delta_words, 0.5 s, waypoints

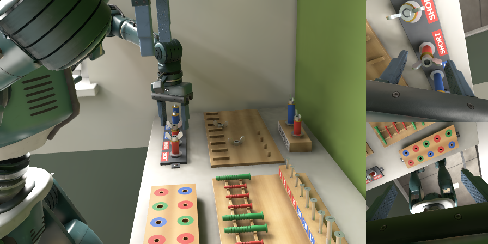R -50 104 650, 0 100 0, -18 0 -98, 110. L -54 407 1062, 0 100 0, -84 0 55, 64. Base. Camera 1333, -3 36 93, 100 7 0

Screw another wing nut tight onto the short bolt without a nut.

L right 0 ccw 59
